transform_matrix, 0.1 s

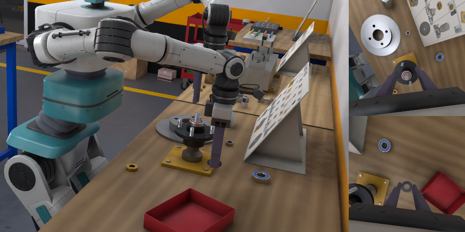R 532 -187 98, 0 0 -100, 18 -98 0, 39. L 447 1 190, 0 0 -100, 98 -21 0, 62. Base. Camera 733 -1310 625, -26 90 -35, 94 31 10
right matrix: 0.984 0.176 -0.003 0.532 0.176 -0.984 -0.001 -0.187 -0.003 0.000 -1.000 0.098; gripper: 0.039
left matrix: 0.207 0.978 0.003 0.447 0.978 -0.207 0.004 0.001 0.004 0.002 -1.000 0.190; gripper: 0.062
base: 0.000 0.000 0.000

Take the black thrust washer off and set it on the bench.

right matrix: 0.984 0.176 0.004 0.541 0.176 -0.984 -0.002 -0.201 0.004 0.002 -1.000 0.055; gripper: 0.025
left matrix: 0.226 0.974 0.001 0.433 0.974 -0.226 0.003 -0.033 0.003 0.000 -1.000 0.178
